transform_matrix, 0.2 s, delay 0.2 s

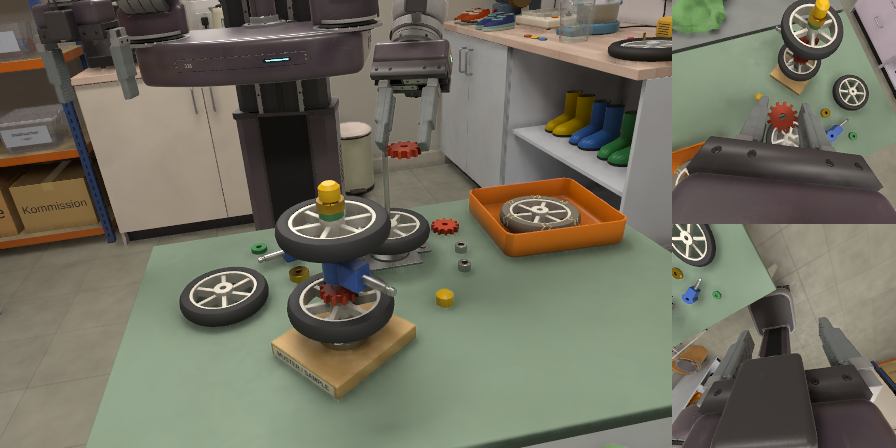R 349 -156 261, 0 0 -100, 0 -100 0, 94. L 438 293 196, 64 -13 -76, -22 -98 -1, 43. Camera 1057 308 394, -88 -16 -45, -13 99 -9
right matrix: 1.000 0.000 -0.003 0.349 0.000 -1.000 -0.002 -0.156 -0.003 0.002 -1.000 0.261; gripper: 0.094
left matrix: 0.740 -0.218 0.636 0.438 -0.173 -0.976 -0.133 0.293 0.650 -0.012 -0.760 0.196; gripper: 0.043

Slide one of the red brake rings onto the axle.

right matrix: 1.000 0.000 -0.001 0.348 0.000 -1.000 -0.001 -0.156 -0.001 0.001 -1.000 0.261
left matrix: 0.742 -0.224 0.632 0.395 -0.173 -0.975 -0.141 0.267 0.647 -0.005 -0.762 0.214; gripper: 0.011
